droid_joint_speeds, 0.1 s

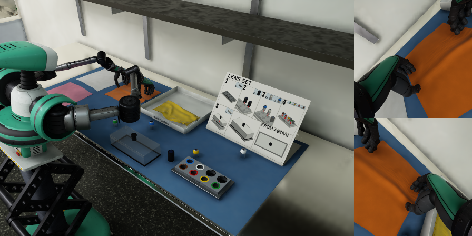R joints 96 34 -82 85 -117 66 -135, 643 -83 30, -2 5 -100, 98 18 -1, 40, tips 15 20 124, 21 75 125, 4 74 125, -13 75 122, -28 77 109. L joints 85 35 -67 85 56 -73 38, 647 111 29, -2 -3 -100, -99 17 1, 40, tips 15 -20 124, 21 -74 126, 4 -74 125, -13 -75 122, -28 -77 110. Torso joints 208. Base. Camera -395 -1272 906, 62 55 -55, 66 -75 0

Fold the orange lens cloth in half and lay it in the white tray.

[0.00, 0.00, 0.00, -0.01, 0.00, -0.01, 0.00, 0.55, 0.000, 0.000, 0.000, 0.000, 0.000, 0.000, 0.000, 0.000, 0.000, 0.000, 0.000, 0.000, 0.000, 0.000, 0.000, 0.00, 0.00, 0.00, -0.01, 0.00, 0.00, 0.00, 0.54, 0.000, 0.000, 0.000, 0.000, 0.000, 0.000, 0.000, 0.000, 0.000, 0.000, 0.000, 0.000, 0.000, 0.000, 0.000, 0.000, 0.000, 0.000, 0.00]
